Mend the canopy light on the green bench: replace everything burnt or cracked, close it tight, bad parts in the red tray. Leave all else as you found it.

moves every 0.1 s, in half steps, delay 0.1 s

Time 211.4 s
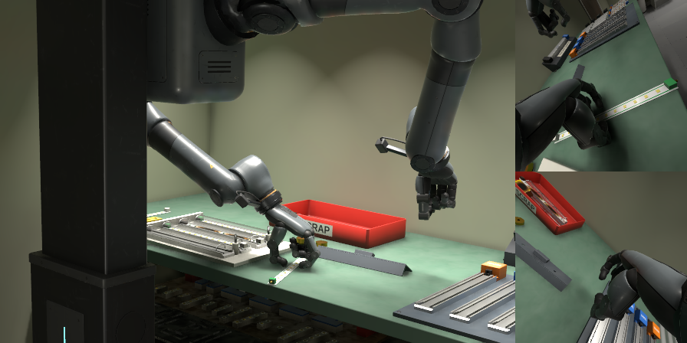C510 R590589624500600500552500586013t518525607i526565608m506544574r487541566e573481538 L522622644501600499402501519014t518475608i526433609m506456574r487460566e425539687

Rt500499501m500500501 L500474500
L500454500e503474525
R498500500 L500438502
R490500503500492500500 L500428502
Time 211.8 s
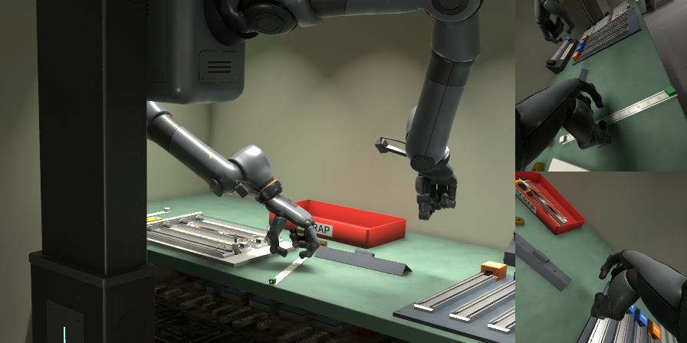C510 R590589624500600500552500586015t517524608i526568608m506544575r487540567e573481538 L522615644501600499402502519014t518475608i526433609m506456574r487460566e424536689

R475502507500484500500 L497424506
R452506514500470500500 L487430526500494502500
R433508522500456500500 L473442551500486502500
R414510527500442500500e509508523 L460464579500478502500
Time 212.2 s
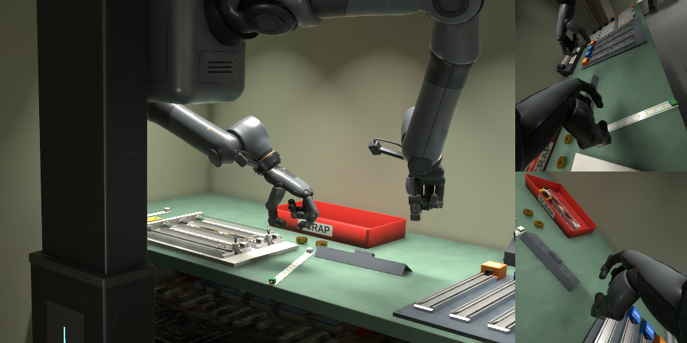C510 R583590626500600500537500593015t517524608i526568608m506544575r487541567e573481538 L520599648501600499401501516014t518475608i526433609m506456574r487460566e422528696

R401510530502434500500e512508532 L447484600500474502500
R399510529502434500500e513510540 L444494610500470500500
R401512530500434502500e514514548 L443496612500470500500
R401514530498432502500 L443494612502470502500
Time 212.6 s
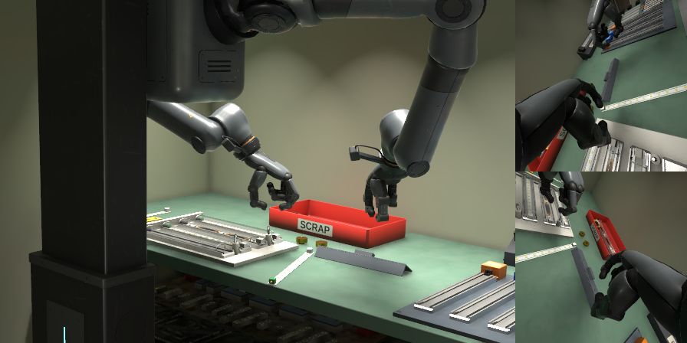C510 R562592633501600501490499599015t517524608i526568608m506544575r487541567e575483545 L509595669501600499400501495014t518475608i526433609m506456574r487460566e407519699

R401512530500432502500 L445492612502470502500e440454498
R403512530500434500500e510510580 L446494610500470500500e446450497
R399512529500432500500e506510592 L443494614500470500500e450454494
R399510529500432502500e499512599 L441494613500470502500e457460492
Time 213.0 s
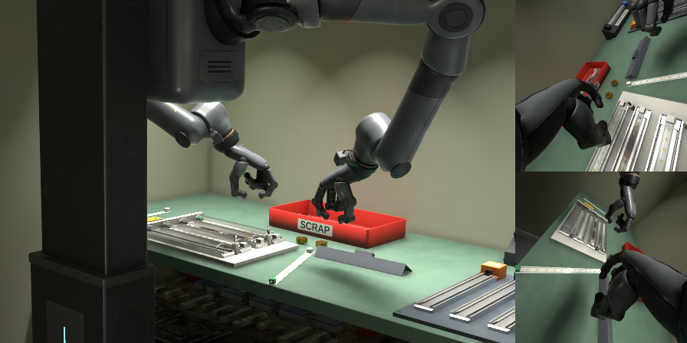C510 R541595639501600500443500582015t517524608i526568608m506544575r487541567e578486559 L497594693501600499404501474014t518475608i526433609m506456574r487460566e393509699

R404514528500436502500 L441494613502470502500e465460493
R426530523500452500500 L443494612502470502500
R456546514500470500500 L444492610500470500500
R479544505500486502500 L444494610500470500500
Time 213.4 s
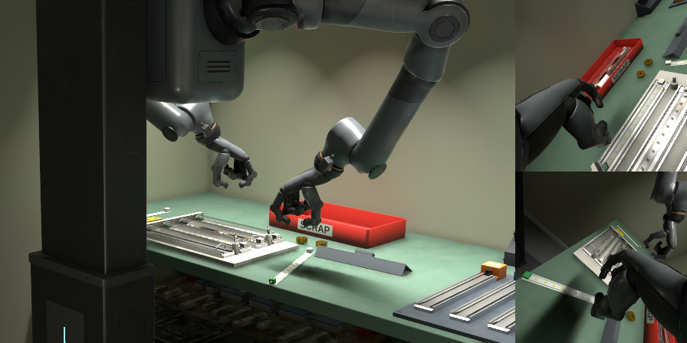C510 R523601645501600500415500552015t517524608i526568608m506544575r487541567e577490580 L484592718500600499412500453014t518475608i526433609m506456574r487460566e385501698

R494530499 L446492608502470502500
R500514498 L451492597502474502500
L457494583502478500500
L470498559502484500500
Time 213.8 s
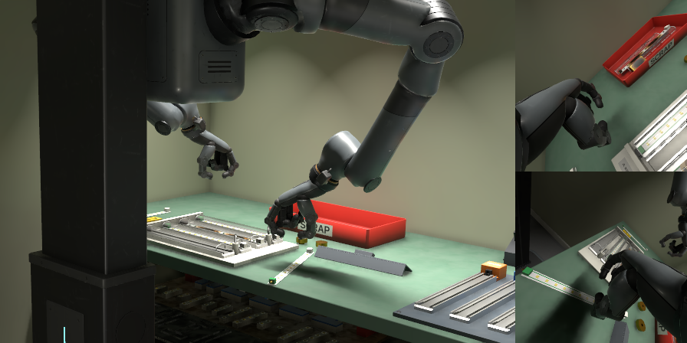C510 R521606645500600500413500549015t517524608i526568608m506544575r487541567e575497583 L473590740500600499423500436014t518475608i526433609m506456574r487460566e382496697

R500500500 L481498536502490502500
L492498515
L498498504500498500500
hold
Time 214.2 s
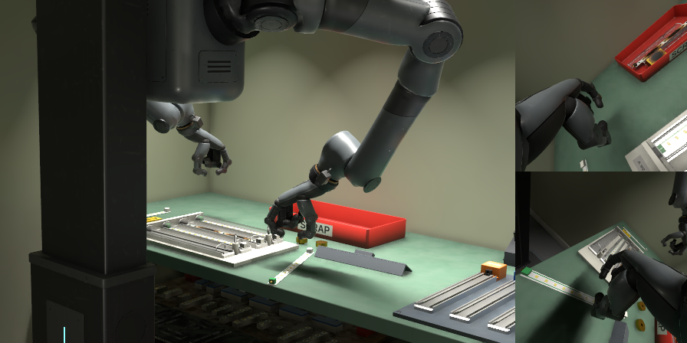C510 R521606645500600500413500549015t517524608i526568608m506544575r487541567e575497583 L469590747500600500428500431014t518475608i526433609m506456574r487460566e382495697

hold
R500512498
R502526496500498500500
R503546492
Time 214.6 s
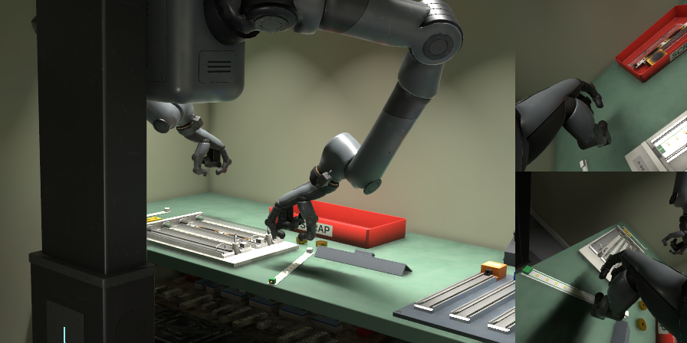C510 R521608645500600500413500549015t517524608i526568608m506544575r487541567e575498583 L469590747500600500428500431014t518475608i526433609m506456574r487460566e382495697

R505560493
R505558493
R502546496
R500532498500498498500
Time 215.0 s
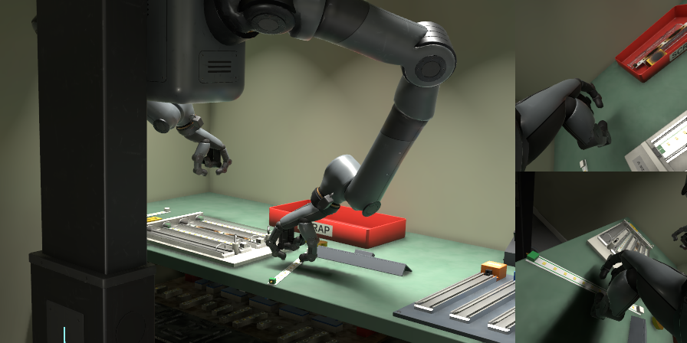C510 R522620643499600500412500548015t517524608i526568608m506544575r487541567e573507582 L469590747500600500428500431014t518475608i526433609m506456574r487460566e382495697

R498520500
R500510500
Ri500500501
R500504500
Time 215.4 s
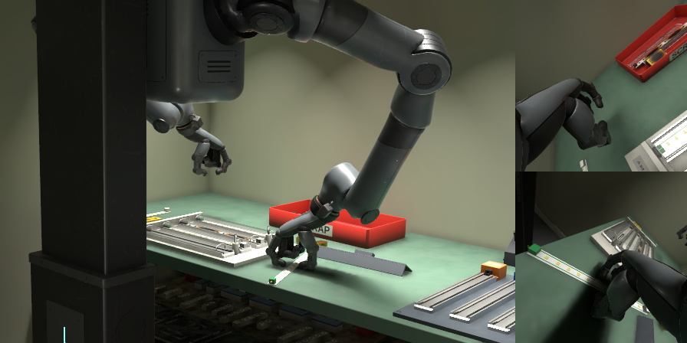C510 R522623643500600500412500547014t518524607i526568608m506544575r487541567e572511582 L469590747500600500428500431014t518475608i526433609m506456574r487460566e382495697

hold
Rt500502501i500498501
Rt500505501i500496501
hold
Ri500495500
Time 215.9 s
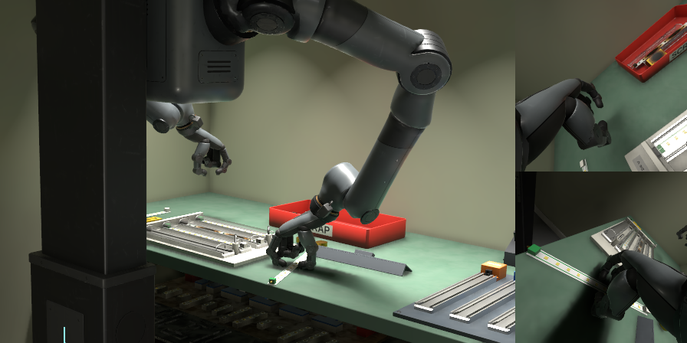C510 R522623643500600500412500547011t518527607i526565609m506544575r487541567e572511582 L469590747500600500428500431014t518475608i526433609m506456574r487460566e382495697

Ri500495500
Rt500502500
Ri500496500
Rt500502501i500496501
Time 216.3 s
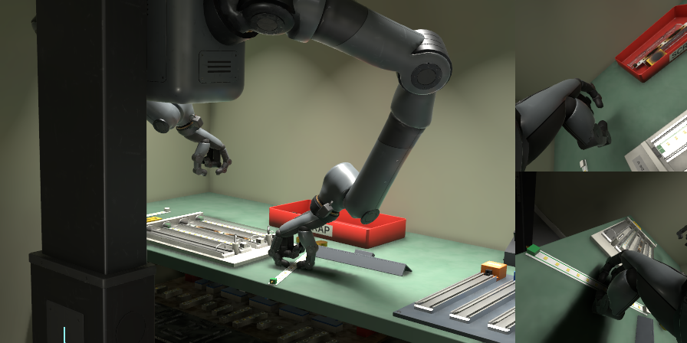C510 R522623643500600500412500547005t518530607i525560608m506544575r487541567e572511582 L469590746500600500428500431014t518475608i526433609m506456574r487460566e382495697

Rt499498501i500501501
Rt500501499i500499499m500500499r500500498
Rt500502499i500498498m500500497r500500497
hold
Rt500503500m500500497r500500497
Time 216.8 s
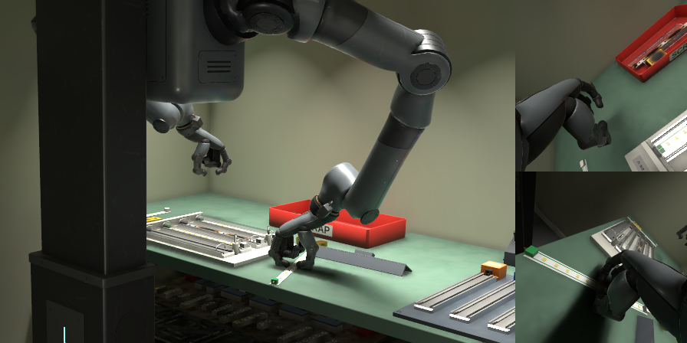C510 R522623643500600500412500547005t518530607i525559608m506544574r487541566e571511582 L469590747500600500428500431014t518475608i526433609m506456574r487460566e382495697

Rm500500497r500500497
hold
Ri500497499m500500497r500500497
hold
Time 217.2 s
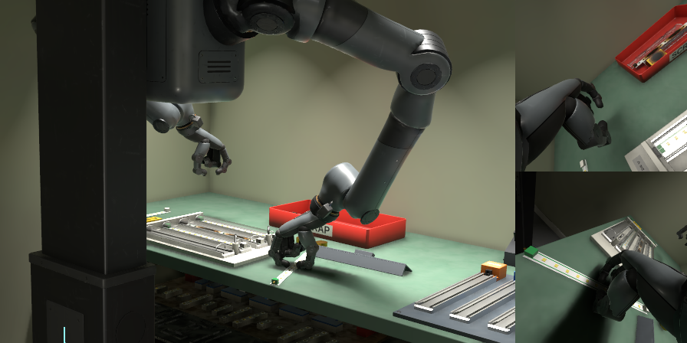C510 R522623643500600500412500548004t518530607i525559608m506544570r487541562e571511582 L469590747500600500428500431014t518475608i526433609m506456574r487460566e382495697

Rm500500497r500500497
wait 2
Rm500501498r500501499
R500500500
R500496500
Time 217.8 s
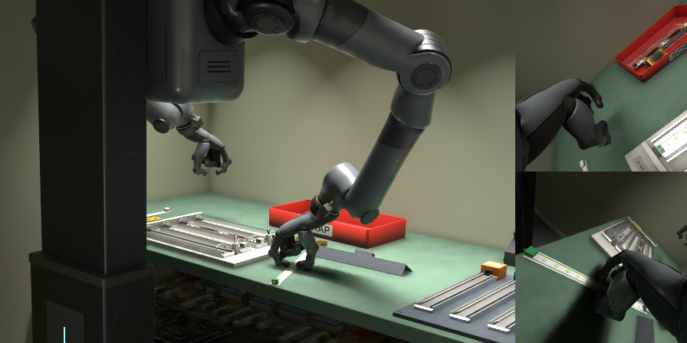C510 R522623643500600500412500547005t518530607i525559608m506544566r487541558e572511582 L469590747500600500428500431014t518475608i526433609m506456574r487460566e382495697

R502488500
R500482500t501504499i500496499r500501500 L500500500
R500474498
R500472498
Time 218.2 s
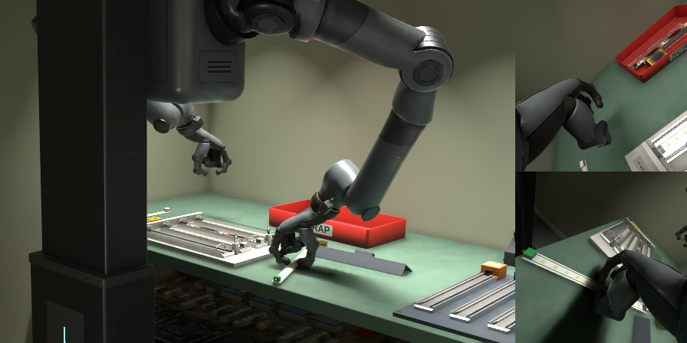C510 R522621644500600500412500547005t517530608i525559608m506545565r487542558e572509582 L469590747500600500428500431014t518475608i526433609m506456574r487460566e382495697

R500472500
R500478500
R502488500
hold
